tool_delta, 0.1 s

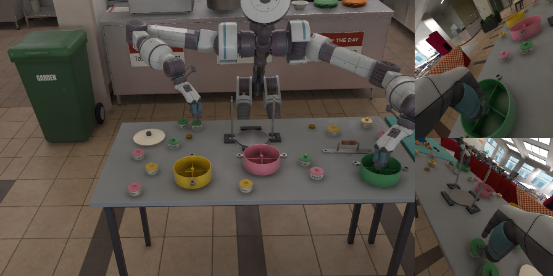R -94 931 1712, 10 100 -1, 46 -5 -88, 11, tips 21 36 153, 23 80 155, 8 54 93. L 638 948 1284, -4 100 -4, 78 5 63, 0, tips 21 -45 153, 24 -72 154, 9 -54 89. Camera 1001, -2 53 85, 100 4 0

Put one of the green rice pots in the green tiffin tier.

R500500500500500500499t500500500i500500500m500500500 L500500499t501491497i501509497m500500496
